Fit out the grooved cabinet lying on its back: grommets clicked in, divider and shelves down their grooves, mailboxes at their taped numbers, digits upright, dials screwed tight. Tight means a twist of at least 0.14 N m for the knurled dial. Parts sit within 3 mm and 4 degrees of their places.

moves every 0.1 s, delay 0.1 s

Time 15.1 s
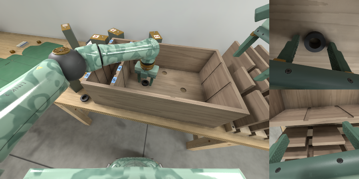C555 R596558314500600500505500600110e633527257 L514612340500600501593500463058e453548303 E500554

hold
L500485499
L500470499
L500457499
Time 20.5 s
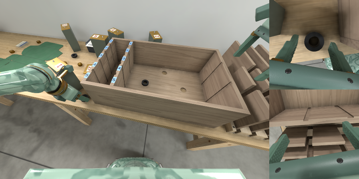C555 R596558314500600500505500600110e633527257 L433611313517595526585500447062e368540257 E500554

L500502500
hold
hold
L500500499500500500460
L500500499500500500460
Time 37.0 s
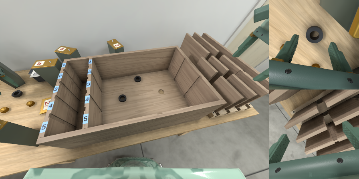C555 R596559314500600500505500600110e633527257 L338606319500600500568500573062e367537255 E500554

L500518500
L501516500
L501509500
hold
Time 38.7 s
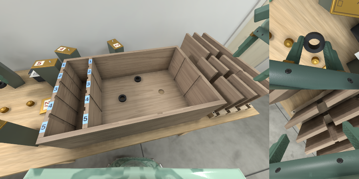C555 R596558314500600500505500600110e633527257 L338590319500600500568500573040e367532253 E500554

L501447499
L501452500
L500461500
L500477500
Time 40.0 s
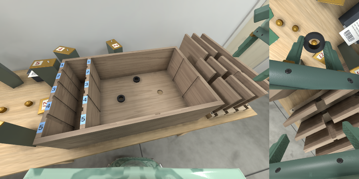C555 R596558314501600500505500600110e633527256 L338564319501600500568500573040e369523256 E500554

B510457502
B508464502
B504480502
hold
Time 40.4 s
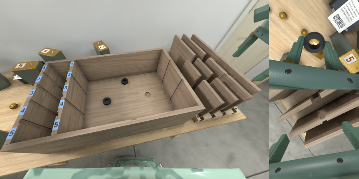C555 R596559314500600500505500600110e631527256 L338562319500600500568501573040e367523256 E500554

hold
hold
hold
hold
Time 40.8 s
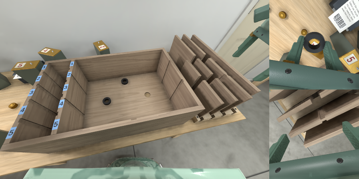C555 R596559314500600500505500600110e633527257 L338563319500600500568500573040e369523256 E500554

hold
hold
hold
hold
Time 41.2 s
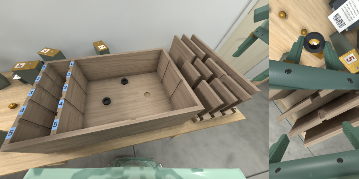C555 R596559314500600500505500600110e633527257 L338563319500600500568500573040e369523256 E500554

L502499499
L511500499500502500500
L522500499500504500500
L535501500500506500500
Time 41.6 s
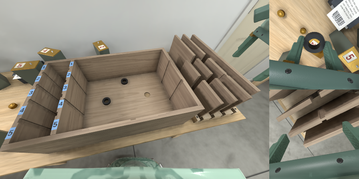C555 R596559314500600500505500600110e633527257 L343563319500600500570500571040e368524254 E500554

L545501500500508499500
L552502499500510499500
L555502499500510499500
L556502499499510499500
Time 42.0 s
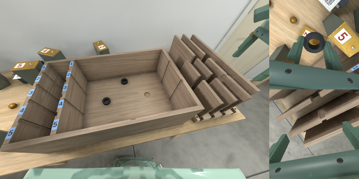C555 R596559314500600500505500600110e633527257 L361564319499600500578500563040e367525250 E500554

L556501500499510499500
L557502500500510499500
L556502499500510499500
L557502499500510499500e507488512
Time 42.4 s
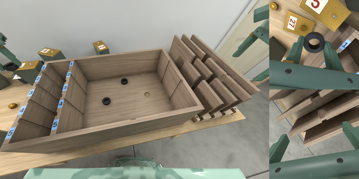C555 R596559314500600500505500600110e633527257 L388565320499600500587501549040e368524252 E500554

L556502500500510499500e509487516
L557502500500510499500
L557503500499510499500
L557502500500510499500
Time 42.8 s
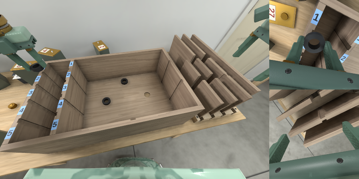C555 R596558314500600500505500600110e633527257 L408566320499600500593501538040e371519258 E500554

L557502499500510499500
L556502499500510499500
L557502500500510499500
L557502500500511499500
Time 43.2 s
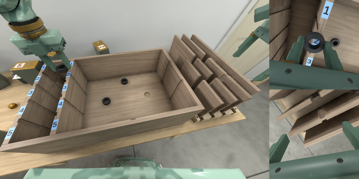C555 R596558314500600500505500600110e633527257 L432567320499600500597501524040e379514269 E500554

L557501500500511499500
L557502499500510499500
L557502500500510499500
L557502500500510499500
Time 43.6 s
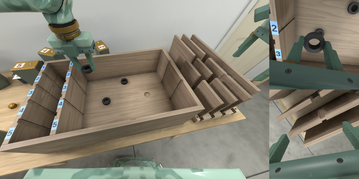C555 R596558314500600500505500600110e633527257 L456568320499600499600501509040e392510282 E500554

L558502500501510499500
L558502499501510499500
L557502499500510499500
L557502499500511499500
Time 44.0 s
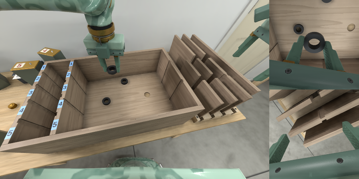C555 R596558314500600500505500600110e633527257 L480569320499600500600501494040e411508293 E500554

L557505500501512499500
L555511500501514499500
L551519499500515499500
L543530499500513499500
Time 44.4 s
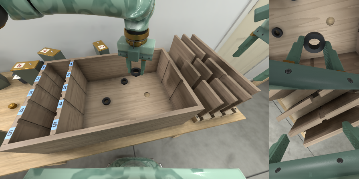C555 R596558314500600500505500600110e633527257 L503572321499600500597501475040e432510300 E500554

L534540500501511499500
L522547500501509499500
L512548500501509499500
L505540500501508499500
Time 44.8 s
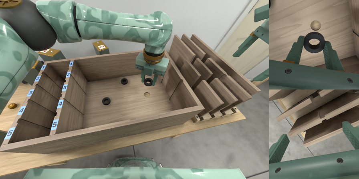C555 R596558314500600500505500600110e633527257 L515590321499600500592500461040e446522303 E500554

L502528499500505499500
L501515499
L500505500500501500500
hold
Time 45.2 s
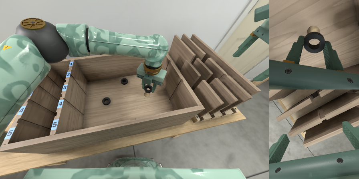C555 R596558314500600500505500600110e633527257 L516600321500600500589500455040e447532304 E500554

hold
L500499499
hold
L500505499
L500514500
L499520500501500500500
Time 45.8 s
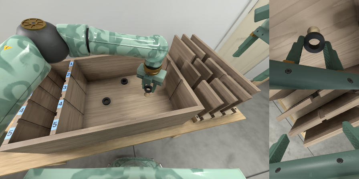C555 R596558314500600500505500600110e633527257 L516602321500600500589500454040e448534305 E500554

L499520499
L500516499
L500511499
L500508499
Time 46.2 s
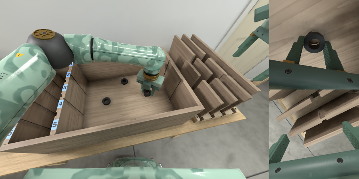C555 R596558314500600500505500600110e633527257 L516609321500600500589500454040e448537305 E500554

L500507499
L499507500
L499507499500500501500
L500508499
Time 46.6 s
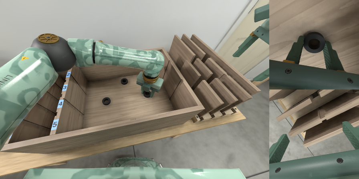C555 R596558314500600500505500600110e633527257 L516613321500600501589500454040e449540305 E500554

L500511499
L500512499
hold
hold
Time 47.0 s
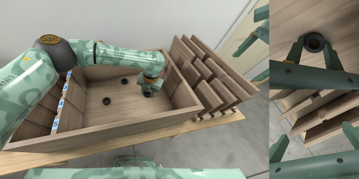C555 R596558314500600500505500600110e633527257 L516613321499600501589501454040e449540305 E500554

L500508499
L500504499
L500501499
L500498499
L500497499
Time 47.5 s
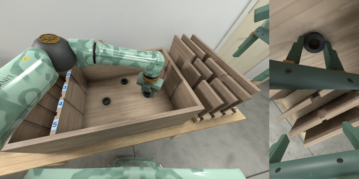C555 R596558314500600500505500600110e633527257 L516613321499600501589501454040e449539304 E500554

hold
hold
L500497499500500500518
hold
hold
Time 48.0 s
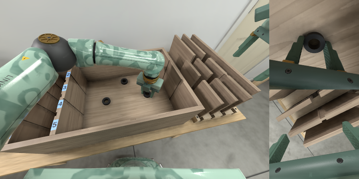C555 R596558314500600500505500600110e633527257 L516612321499600501589501454054e449539304 E500554

hold
L499492499
L499476499
L496462499
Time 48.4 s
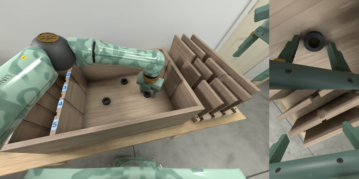C555 R596558314500600500505500600110e633527257 L516609320499600501589501454058e448536304 E500554

L490454499
L483452499
L475455499
L467461498
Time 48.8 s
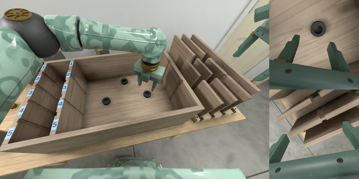C555 R596558314500600500505500600110e633527257 L512593320500600501589501454058e443526304 E500554

L460468497
L454475497
L450481497e453492489
L449486497
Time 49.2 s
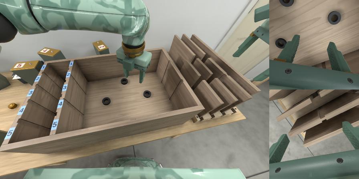C555 R596558314500600500505500600110e633527257 L493577319500600502589501454058e421516300 E500554

L448488497
L447488497
L447489496
L448489496
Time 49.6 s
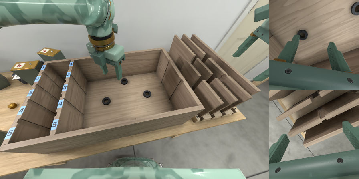C555 R596558314500600500505500600110e633527257 L474572318500600501589500454058e406515293 E500554

L447489497
L447489497
L447489497
L447489496
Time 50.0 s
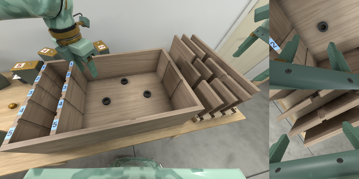C555 R596558314500600500505500600110e633527257 L452568316500600501589500454058e389515281 E500554

L447489496
L448489497
L447489497
L449490497
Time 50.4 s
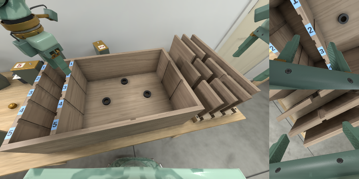C555 R596558314500600500505500600110e633527257 L427562314500600501589500454058e374519264 E500554

L452490496
L459491497
L468494498
L480497499
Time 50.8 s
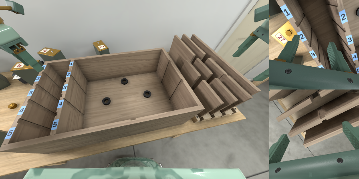C555 R596558314500600500505500600110e633527257 L410559313501600501589500454058e370521256 E500554

L491499499
hold
hold
R500499499 L500499499
R500494499e500495499 L500494499e500497500
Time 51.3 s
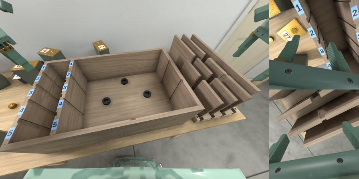C555 R596558314500600500505500600110e633527257 L405558313500600500589500454058e368522254 E500554

R500486498e499487497 L500486498e501490499
R500478498501500500500e498480497 L500478498e502482499
R500473498e497476497 L500473498e503478499
R500475499e497476498 L501474499e503478499
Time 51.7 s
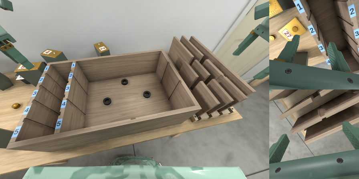C555 R596557317500600500505500600110e632525259 L405556315500600501589500454058e369521257 E500554

R500479500e497478498 L500480500e502480498
R500479501e497477498 L500480501e502479497
R500480500e497477498 L500480500e502479498
R500480500e497477497 L500479500e502478498
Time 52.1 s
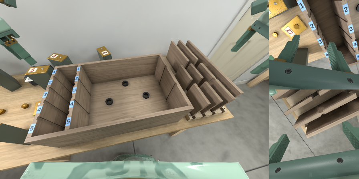C555 R596557320500600500505500600110e631525262 L405556319500600500589500454058e370522260 E500554

R500482500e498477498 L500482500e502479498
R500488501e498481498 L500488501e502483498
R500496501499500500500 L500496501500500499500
hold
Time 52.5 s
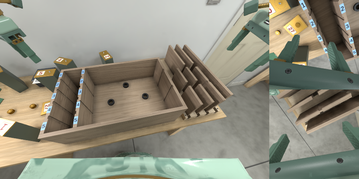C555 R596559325500600500505500600110e630525265 L405558323500600500589500454058e371523263 E500554

hold
hold
hold
R502508510500512500460
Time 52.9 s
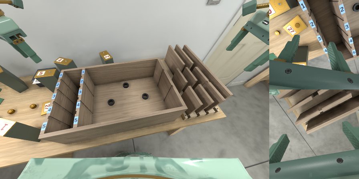C555 R596559325500600499505501600110e630525265 L405558323501600500589500454058e371523263 E500554

R504518523500525500460
R505525533500535500460
R506528537500540500469
R507530538500543500500
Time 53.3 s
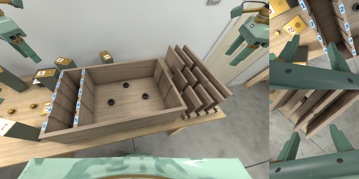C555 R598567335500600499543501590047e626529273 L405558323501600500589500454058e371523263 E500554

R507531539501543500500
R507531539501542500500
R507529537500540500500
R505523530500533499500
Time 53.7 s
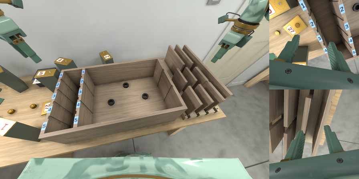C555 R601580352500600499588501548041e618536284 L405558323500600500589500454058e371523263 E500554

R504516521501524499500
R502508511501513499500
hold
hold
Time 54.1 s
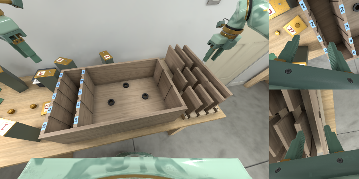C555 R602586359501600499598500521041e613538288 L405558323501600500589500454058e371523263 E500554

R500500500501500500500
hold
hold
hold
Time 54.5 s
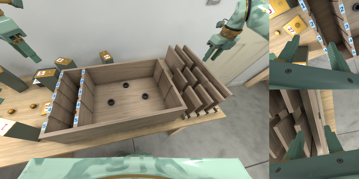C555 R602586360501600500598499521041e613538288 L405558323501600500589500454058e371523263 E500554

hold
R500498499
hold
R500498499
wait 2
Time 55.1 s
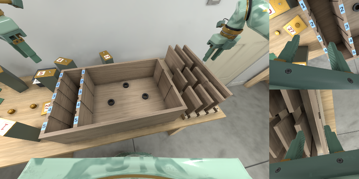C555 R602586359501600500598499521041e613538288 L405558323501600500589500454058e371523263 E500554

hold
R506509500
R510518500
R509520500
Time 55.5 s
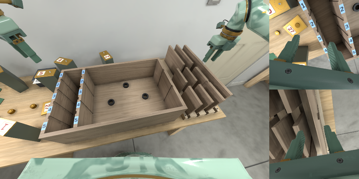C555 R604589360501600500598499521041e614539288 L405558323501600500589500454058e371523263 E500554

R504518500500499500500
R501517500
R500517499
R500517499
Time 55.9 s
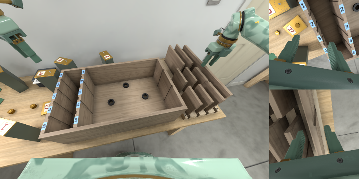C555 R606597360501600500598499522041e614543288 L405558323501600500589500454058e371523263 E500554

R500517500
R500516500
R500514500
R500508499
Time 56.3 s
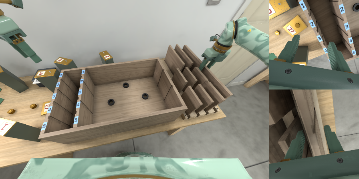C555 R606604360501600500598499522041e613547288 L405558323501600500589500454058e371523263 E500554

hold
hold
hold
R500500500500500500460
hold
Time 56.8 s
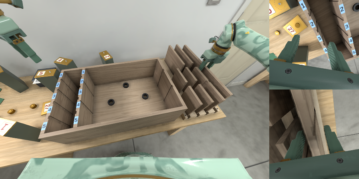C555 R606605360501600500598499522041e613548288 L405558323501600500589500454058e371523263 E500554

hold
hold
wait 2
R500493499
R500482499
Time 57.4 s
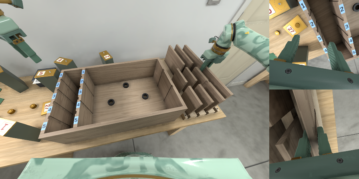C555 R606606360501600500598499522015e613547287 L405558323501600500589500454058e371523263 E500554

R499470500
R499463500
R500456500
R500450500
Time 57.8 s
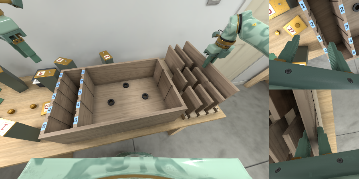C555 R606596359501600499598499522015e613543288 L405558323501600500589500454058e371523263 E500554

R499446500
R499445499
R497444499
R492446499
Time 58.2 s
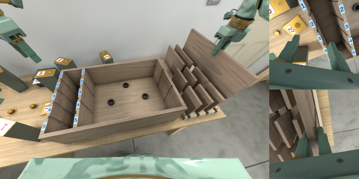C555 R606572359501600499598499521015e611528289 L405558323500600500589500454058e371523263 E500554

R484453498502503500500
R472464495501509500500
R461478493501515501500
R453490492500518501500
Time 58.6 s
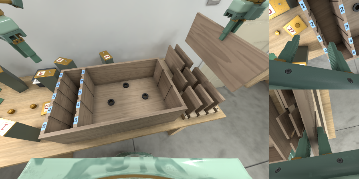C555 R599556358501600500599499514015e609520289 L405558323500600500589500454058e371523263 E500554

R450497490499519500500
R448499489499519500500e490501508
R447500490500518500500e488500508
R447501490500517500500e485503510
